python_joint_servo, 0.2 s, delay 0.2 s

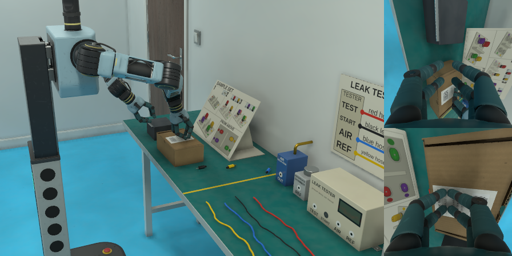R joints 77 12 -113 81 62 -59 -99, 507 -18 97, 29 1 -96, -96 -3 -29, 0, tips 19 -10 131, 19 6 129, -19 6 129, -19 -10 131. L joints 49 52 -100 132 -2 -80 -82, 395 149 146, 68 2 -73, 73 3 68, 14, tips 19 15 131, 19 -15 131, -19 -15 131, -19 15 131. Torso joints 814. Base. Camera -181 -1689 831, 37 86 -36, 92 -40 1
right.servo_j([1.348, 0.216, -1.972, 1.406, 1.076, -1.027, -1.733])
right.gripper.move(0.000)
right.move_thumb(0.019, -0.010, 0.131)
right.move_index(0.019, 0.006, 0.129)
right.move_middle(-0.019, 0.006, 0.129)
right.move_ring(-0.019, -0.010, 0.131)
left.servo_j([0.856, 0.909, -1.750, 2.296, -0.034, -1.403, -1.427])
left.gripper.move(0.014)
left.move_thumb(0.019, 0.015, 0.131)
left.move_index(0.019, -0.015, 0.131)
left.move_middle(-0.019, -0.015, 0.131)
left.move_ring(-0.019, 0.015, 0.131)
torso.move(0.814)
base.move(0.000, 0.000, 0.000)

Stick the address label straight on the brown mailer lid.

right.servo_j([1.343, 0.276, -2.007, 1.641, 0.959, -1.092, -1.536])
right.gripper.move(0.007)
right.move_index(0.019, 0.013, 0.132)
right.move_middle(-0.019, 0.013, 0.132)
right.move_ring(-0.019, -0.009, 0.131)
left.servo_j([0.857, 0.908, -1.749, 2.295, -0.033, -1.404, -1.427])
left.move_index(0.019, -0.016, 0.131)
left.move_middle(-0.019, -0.014, 0.131)
